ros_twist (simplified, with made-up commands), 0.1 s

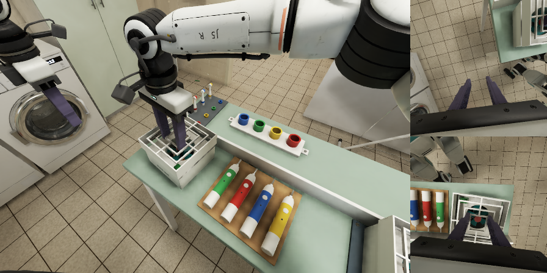R 444 110 965, 0 0 -100, 61 79 0, 51. L 475 400 1003, 0 0 -100, -59 -81 0, 45. Base. Camera 148 5 1322, 66 4 -75, 7 -100 0

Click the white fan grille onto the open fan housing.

right_twist: {linear: {x: -0.001, y: 0.001, z: -0.015}, angular: {x: 0.00, y: 0.00, z: 0.00}}
right_gripper: {position: 0.041}
left_twist: {linear: {x: 0.000, y: 0.000, z: 0.000}, angular: {x: 0.00, y: 0.00, z: 0.00}}
left_gripper: {position: 0.045}
cmd_vel: {linear: {x: 0.000, y: 0.000}, angular: {z: 0.00}}
